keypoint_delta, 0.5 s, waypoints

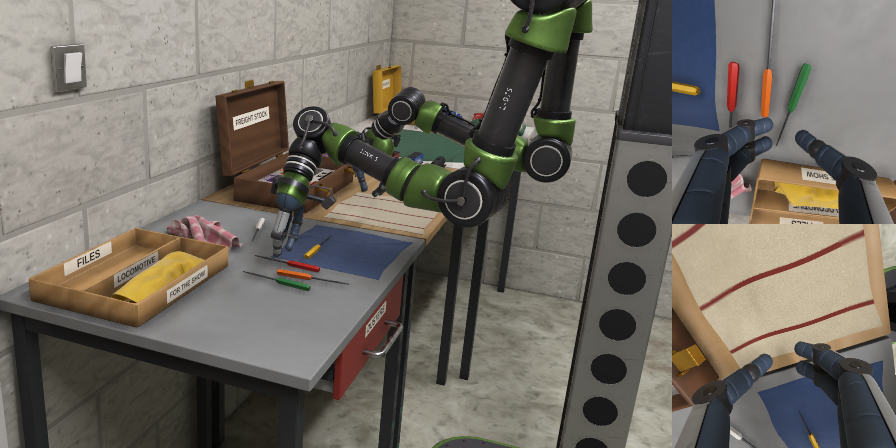R 115 493 1717, -5 100 3, 79 6 -61, 24, tips 0 -21 146, 12 20 147, -12 20 147. L -83 502 1307, -17 98 4, -24 0 -97, 24, tips 0 21 145, 12 -20 147, -12 -20 147. Base. Camera 1381, 2 33 94, 100 -5 0

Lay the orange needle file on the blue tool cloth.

R498500498504500497496500503t500500500i500500500m500500500 L498502498501500504499500496t500499499i500500500m500501499 B488480484
